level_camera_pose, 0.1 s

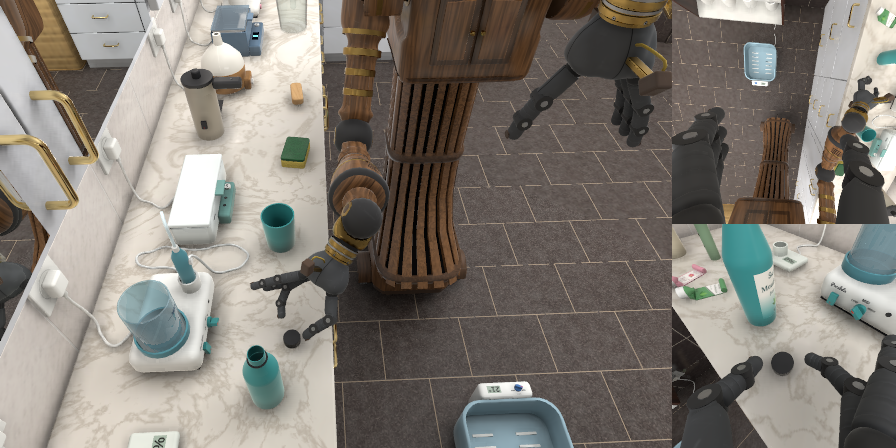R -80 784 430, -54 62 -58, -77 -7 64, 48, tips 0 -34 145, 23 102 129, 0 32 147, -23 100 131. L 309 373 488, 0 100 0, -100 0 -4, 126, tips 0 76 145, 23 -74 147, 0 -74 147, -23 -74 147. Camera 1699, 0 76 65, 100 0 0
R480696357446562442423493564048t500500500i500500500m500500500r500500500 L577593372500600500400500496126t500500500i500500500m500500500r500500500

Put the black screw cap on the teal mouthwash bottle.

R481696357446562442423492564048i500500501m500501500r500503497 L578594372500600500400500496126
